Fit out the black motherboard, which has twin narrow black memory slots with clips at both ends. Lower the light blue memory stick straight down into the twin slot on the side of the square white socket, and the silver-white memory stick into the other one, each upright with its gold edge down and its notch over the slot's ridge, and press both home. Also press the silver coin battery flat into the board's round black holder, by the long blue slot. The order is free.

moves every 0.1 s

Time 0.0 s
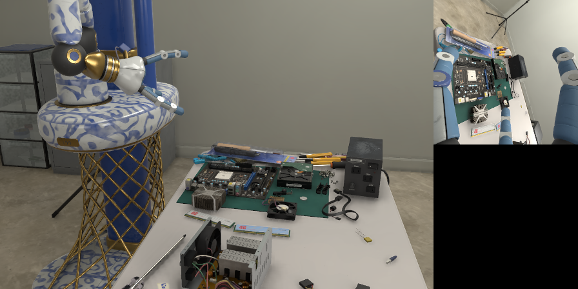C519 R471557523582535545557461428142t500418647i571541647m429541647e412460525

hold
R506504500497499504500t500506500i495497500m505497500
R515510500493497509500t500512500i490494500m510494500
R521513501490496513500t500511500i490494500m510494500
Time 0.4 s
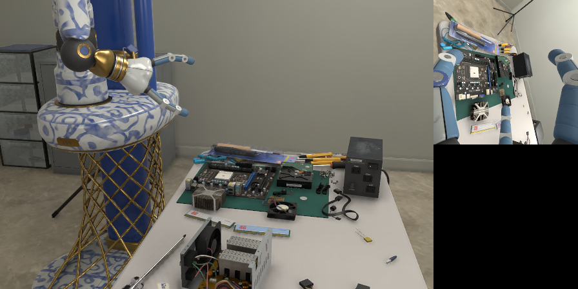C519 R475560523577545545562461432131t500427647i563537647m437537647e414459527

R523513502488496514500t500509499i491495499m509495499
R524513505488496514500t500506500i491495500m509495500
R523513508489496514500t500505500i490495500m510495500
R522513510489496514500t500506500i490494500m510494500
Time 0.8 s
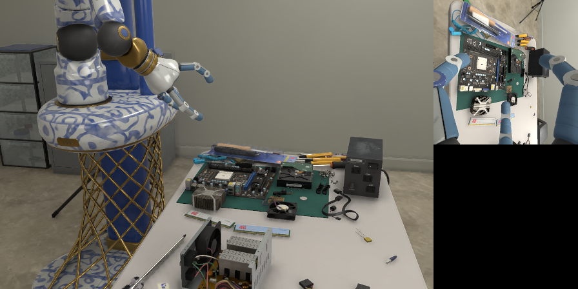C519 R485567525562567540575466443108t500435647i552531647m448531647e419456534

R521514512488496514500t500507500i492495500m508495500
R520515515488496514500t500508500i496498500m504498500
R518515517488496514500t500508500i498499500m503499500
R514516519489496514500t500500501i495497500m505497500
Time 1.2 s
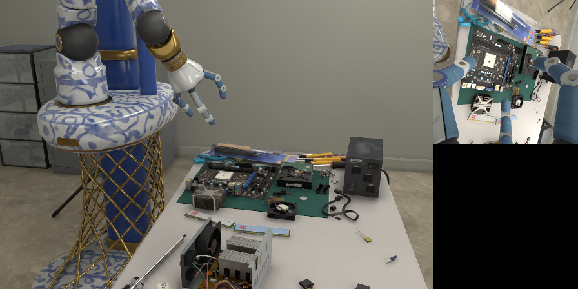C519 R493574531543585531585474454093t500444647i547527647m453527647e426456540

R511517520489496514500t500510500i480488497m520488497
R510517519488496514500t500501500i500499500m500499500
R511517517488496514500t500508499i496497500m504497500
R513517515489497514500t500499500i510506501m490506501
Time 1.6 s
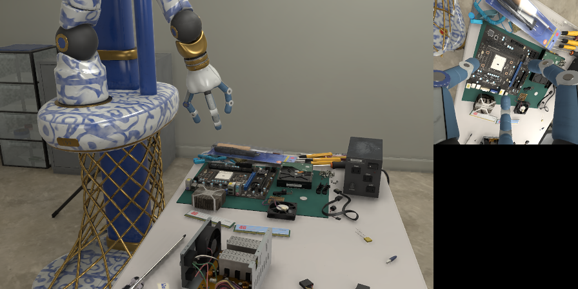C519 R497582539523596518592485463079t500449647i540522647m460522647e436457547

R516516513488497514500t500499500
R518516512488496514500
R518516512488496514500
R513512509491497510500
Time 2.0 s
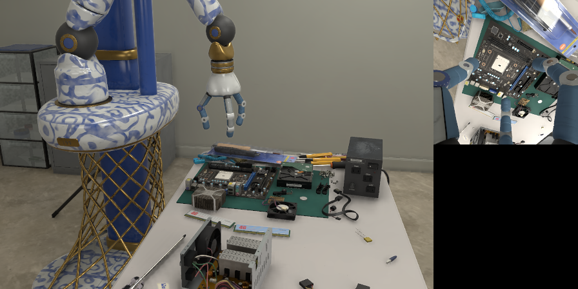C519 R504589543502600502595499470089t500447647i545526647m455526647e451464558

hold
R500501500
hold
hold
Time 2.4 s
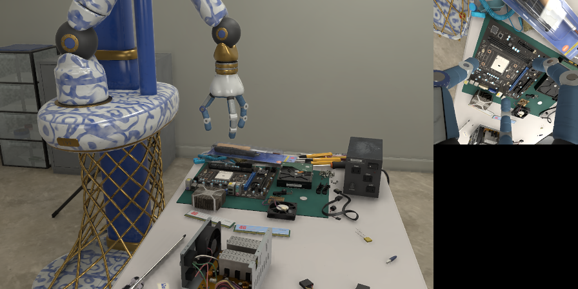C519 R505590544500600500596500470089t500447647i545526647m455526647e454466560

R498507502t500506500i495497500m505497500
R495519505t500511500i490494500m510494500
R493527507t500511500i490494500m510494500
R492529508499500500500t500512500i490494500m510494500
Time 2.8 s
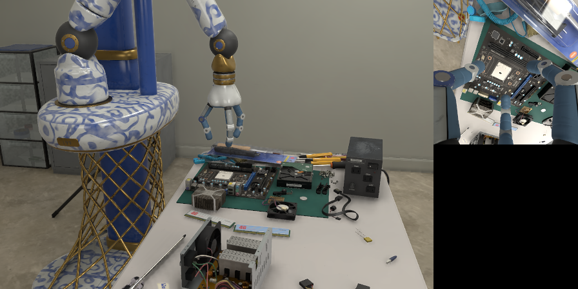C519 R503597545500600500595500470072t500456647i538522647m462522647e458468560

R492529508t500513500i489494500m511494500
R492529508t500513500i489494500m511494500
R495521505t500505499i494497499m506497499
R497509503t500515495i481489493m519489493
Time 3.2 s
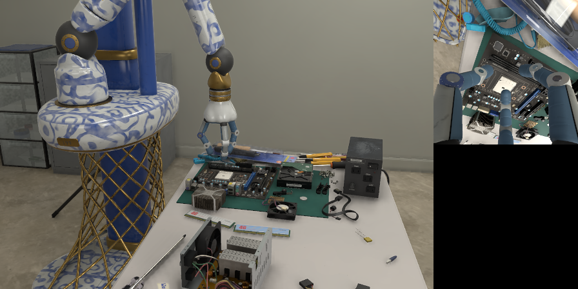C519 R500609548500600499595500470045t500470647i526515646m474515646e464474560

R499501501t500502499i498499499m502499499
Rt500510497i489494496m511493496
Rt500495502i506503503m494503503
R498504500t500496502
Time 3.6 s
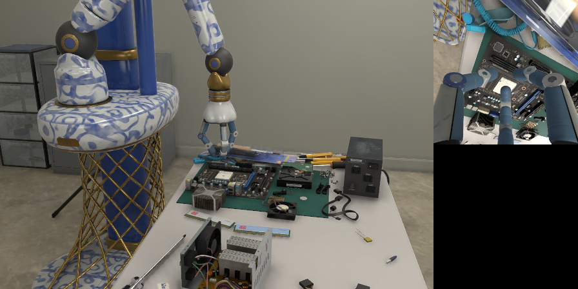C519 R500609549500600499596499470030t500476645i520511645m481511645e464474560

R495510499501500501500
R495513498
R498511498
R499508500
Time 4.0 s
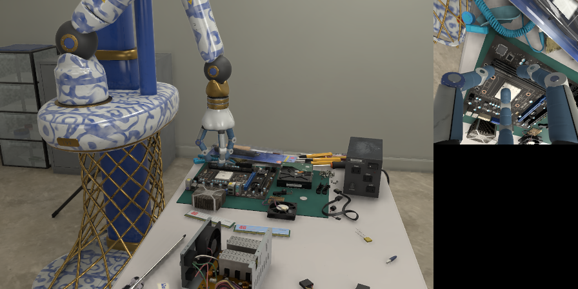C519 R498614548499600500595501470039t500472647i524514646m476514646e466477558

R499507500
R499506500
R499503501
R498504501
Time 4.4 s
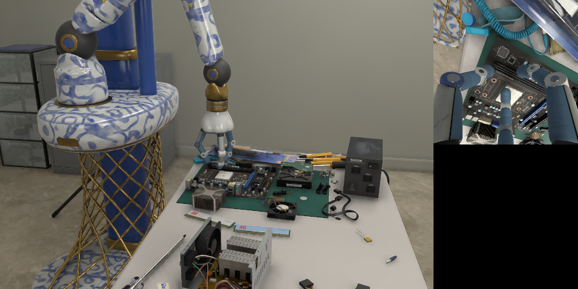C519 R498616548499600500595501470040t500471647i524514646m476514646e468479558

R498503501
R498502500
R498502500t500502500
R499499502
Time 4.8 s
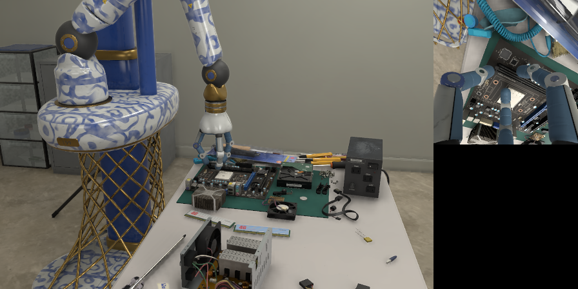C519 R497616549499600500596501470039t500472647i524514646m476514646e468479558

R502494505
R505493505t500501500
R506496501t500500499e500499507
R504501499t500499500e502502504
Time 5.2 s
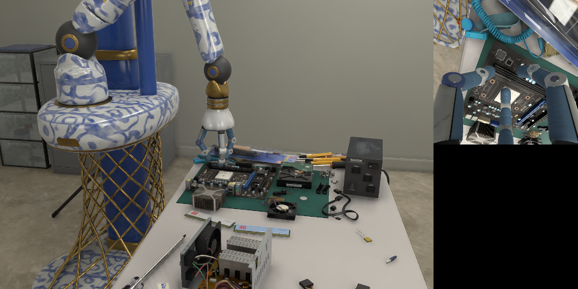C519 R498614550499600500596501470039t500473647i524514646m476514646e467478560

R502504499t500499500
R500504500
R498503501
R497504501
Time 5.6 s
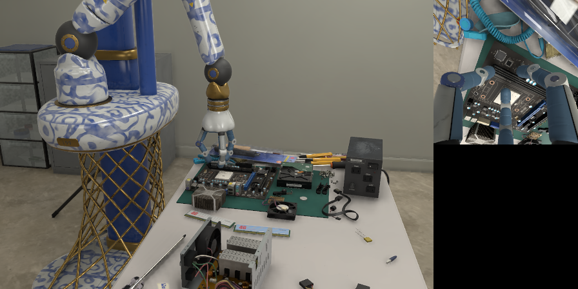C519 R499616550499600500595501470039t500473646i524514646m476514646e468479560

R497504501
R498503500
R498502500
R498502500
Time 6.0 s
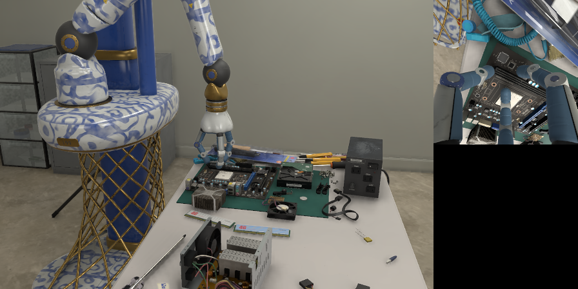C519 R497616550499600500596501470039t500472646i524514646m476514646e468479560

R498502500
R499502500t500500501
hold
hold
R500496500
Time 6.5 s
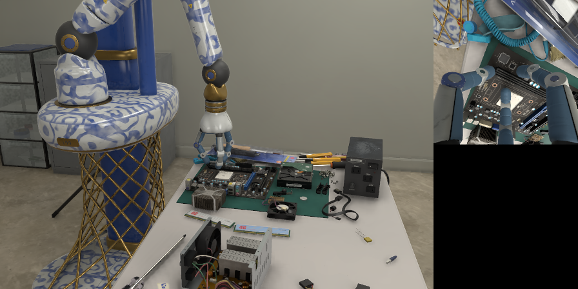C519 R497617550499600500596501470039t500473647i524514646m476514646e468479560

R500489500
R500482498
R500477494500502499500
R500478487500507497500
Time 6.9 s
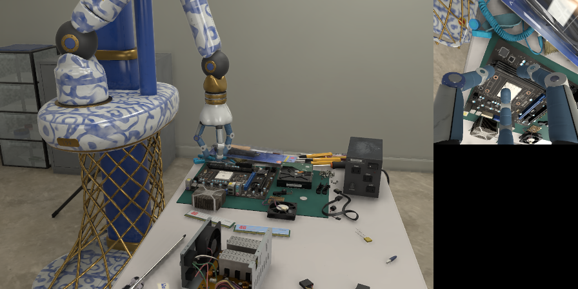C519 R497610549500600500595500469039t500472647i524514646m476514646e463474560

R501484479500513496500
R502489472501516495500
R501492469501517495500
R501493468501518494500
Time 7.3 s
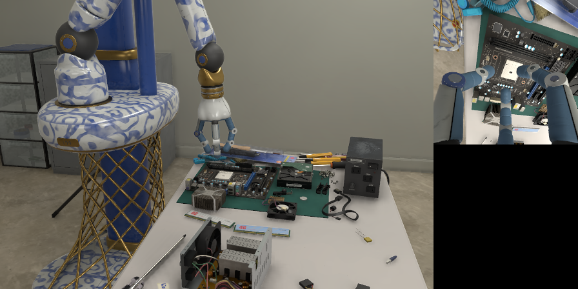C519 R498604538507600500586494449039t500472647i524514646m476514646e458470554

R502494468500518494500
R502493468500518494500
R502493468500518494500
R501493468501518494500
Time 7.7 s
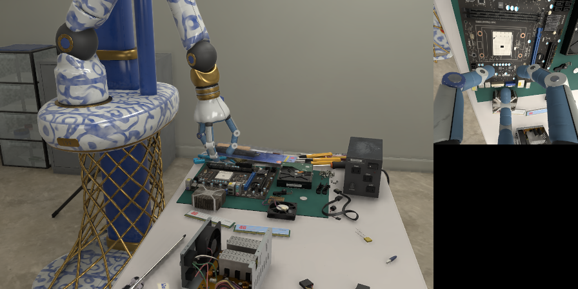C519 R499601524516599498568487428039t500472647i524514646m476514646e454469546

R501494468501518494500
R502497465500518494500
R503501462500518494500
R503505458500518494500
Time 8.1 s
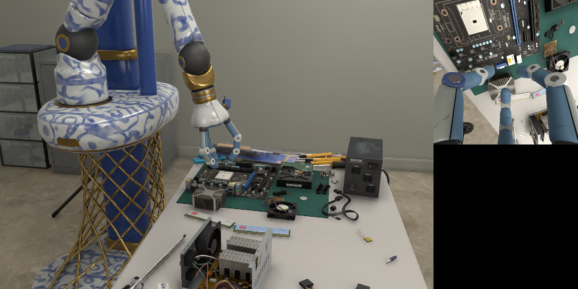C519 R499600511523597494547484413039t500472647i524514646m476514646e451469538

R503509454500518494500
R503512453500518493500
R503512452500518493500
R503511452501518494500
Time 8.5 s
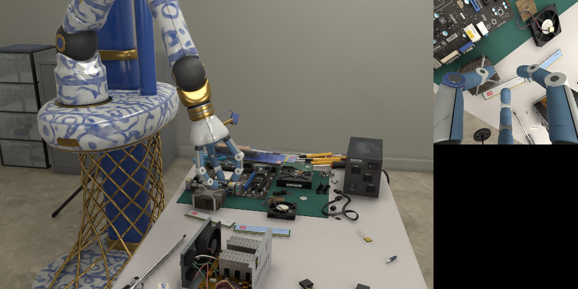C519 R501604491529595487520481404039t500472647i524514646m476514646e450476525

R503511453500518494500
R502509465500513495500
R500504485
R500500498499501499500
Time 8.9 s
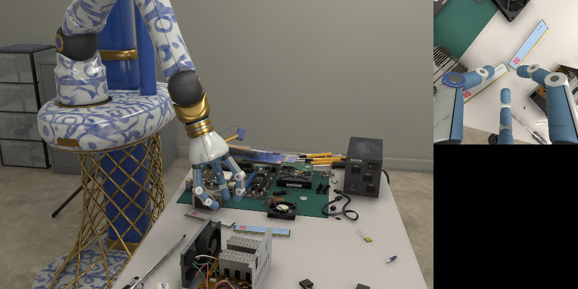C519 R502608473532593482498482402039t500472647i524514646m476514646e449482517

hold
Rt500502499
R498508497t500503499i498499500m502499500
R495520492t500507498i493496498m507496498
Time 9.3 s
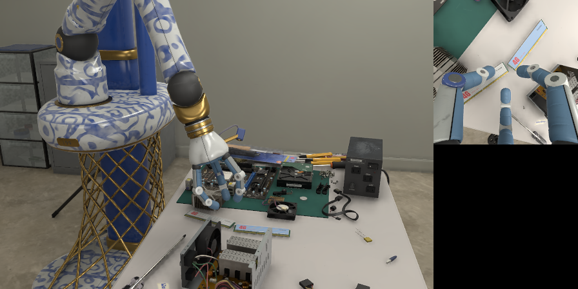C519 R502608473533593481497481402039t500473647i524514646m476514646e449483515

R494526491t500502499i498499499m502499499
R496523495t500499500i500500501m500500501
R498517499t500497501i502502501
R500511500m498501501
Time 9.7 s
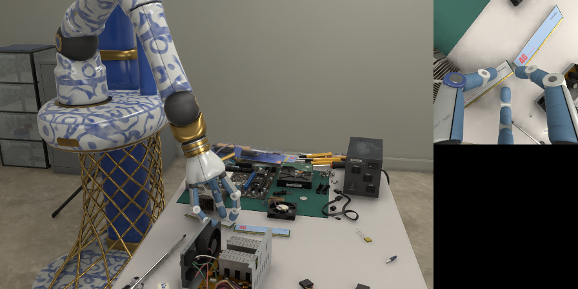C519 R500618471533593481497481402033t500477645i522512646m478512647e448490508

R500510499
Rt500494504
Rt500492505
Rt500491505
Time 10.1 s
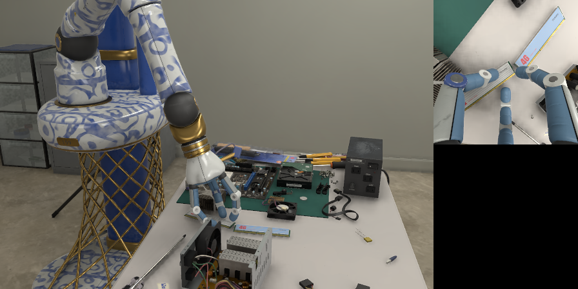C519 R500619471533593482497482402032t500479644i522513646m478513647e448490508

Rt500490505
R500505498t500489505
R500500500t500488506
R501498502t500488505
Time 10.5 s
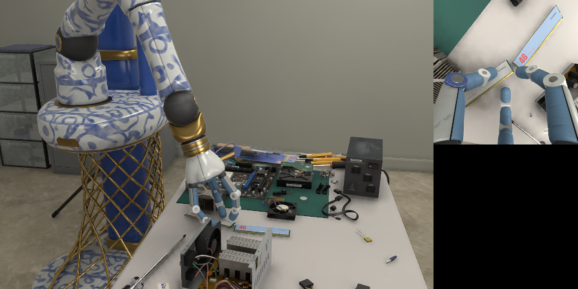C519 R500618471533593482497481402034t500476647i522513646m477513647e448490508

R501497503499499500500t500489504
R501499502t500495501
R500501501t500505498
R500503500t500507497
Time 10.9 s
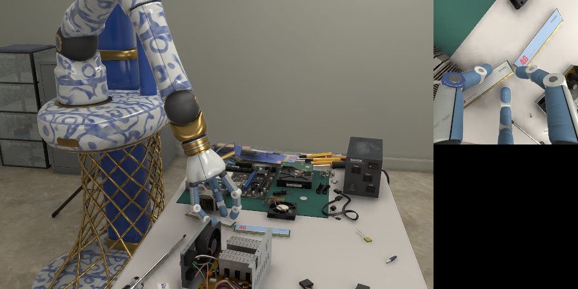C519 R500618472533593481498481402040t500468649i522513646m477513647e448489509

R500503500
R500503500
hold
Rt500501500
hold
Rt500501500m501500500
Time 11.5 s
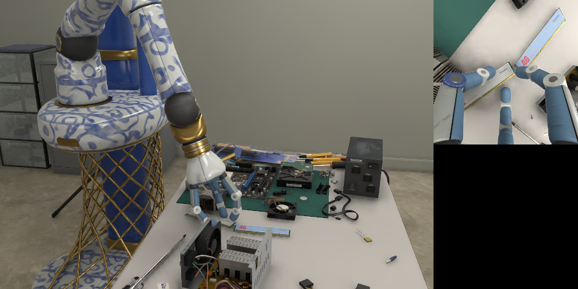C519 R500619472533593481498481402036t500474647i522513646m477513647e448490508

R500501501500501500500t500505500i496497500m505498500
R500501503t500505500
R500502503500501500500t500505500m504497500
R500503502t500505500i496498500m504497500
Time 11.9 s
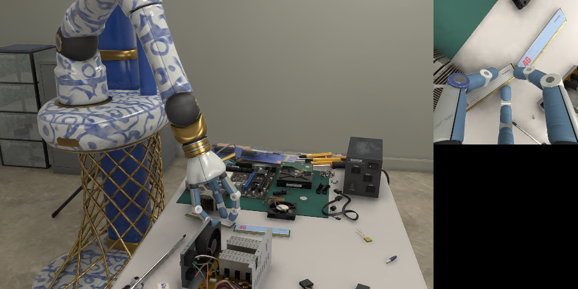C519 R500619473533592481497481402027t500479647i519511646m482511647e448490508

Rt500504500i496498500m504497500
R499502500t500503499i496498499m504497498
Rt500507497i492495496m509493495
Rt500510496i489494495m513491494
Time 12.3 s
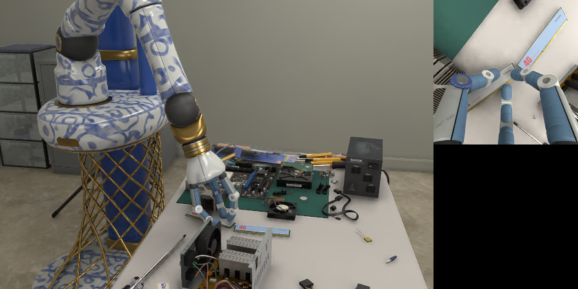C519 R500619473533593481497481402020t500482646i514508645m484511646e448490508

R500502500
Ri495497498
Ri499499499m510491494
R500497500t500505498i501500500m509491495
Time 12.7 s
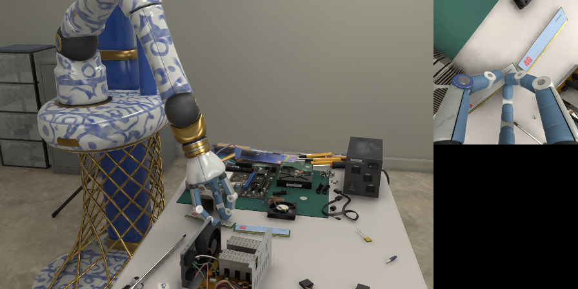C519 R500619473533593481496481402011t500485645i506503642m486512647e448490508

R500489501t500504498i503501501m507492495
R500479504t500503499i504503502m504493497
R501471508t500501499i506504503m500495499
R500472517501497500500t500502499
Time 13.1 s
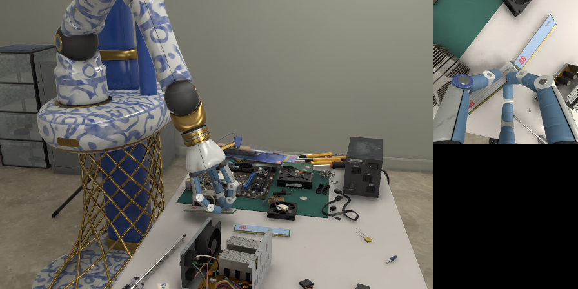C519 R500611475533592481496481402013t500483646i509505643m489511645e447484513

R500478527502494499500
R500487536504492499500i501500500m502496498
R501495542505490498500t500505498i498498499m504495498
R501499545506489498500t500506497i496498498m505494497
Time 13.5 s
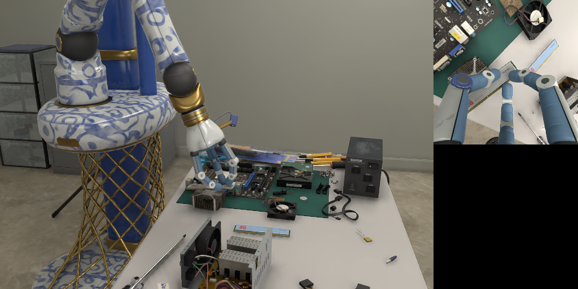C519 R501605490537592489508485401015t500482646i512507644m488510646e442477516

R500501544506489498500t500507497i495497498m506493496
R501502540504492498500t500508497i495498498m507493496
R501505534503495499500i497498498m507492495
R500505523t500507497i500500499m504493497
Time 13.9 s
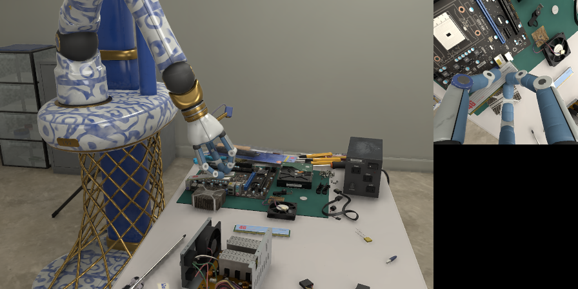C519 R501606507539592499519491402011t500483646i507504642m490511645e439477514

R500502510501499500500t500503498i505503502m499495499
Rt500502499
Ri505503503
Rt500503498i502501501
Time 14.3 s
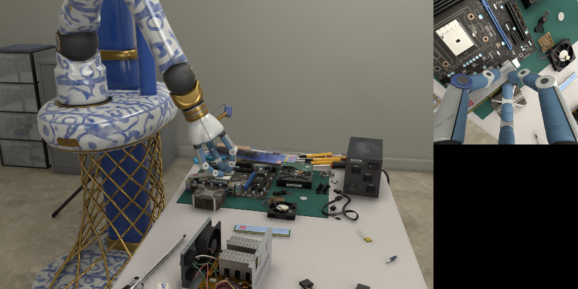C519 R501607510539592500520491402014t500482646i510506644m488510645e439477514

R499505501501502503500t500504498
R499511501503506509500
R501511502503506510500
R501508501502505507500t500505498i499499499m503496498
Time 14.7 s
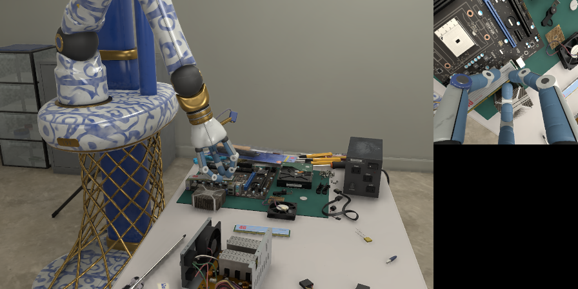C519 R501610510531595501515496401015t500482646i512507644m488510645e449477522

R499506500t500504499i499500500m502496499e515503513
Rt500502499i502501501m499498500e507501507
Rt500499500i505503502m496499501
Rt500498500i506503502m495500501
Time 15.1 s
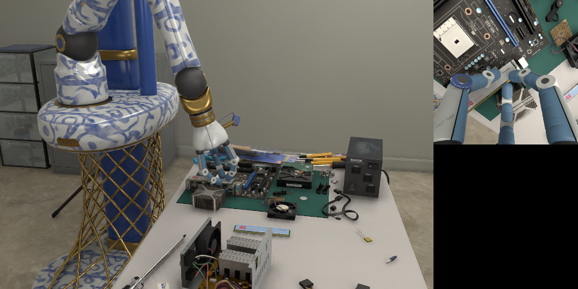C519 R501612510528596501512498401017t500482646i513507645m487510646e453478525

R500500500501500504500m495500501
R502501500503500511500
R505500500504500515500m496500501
R504499500504500516500t500498501i501501501m496501501
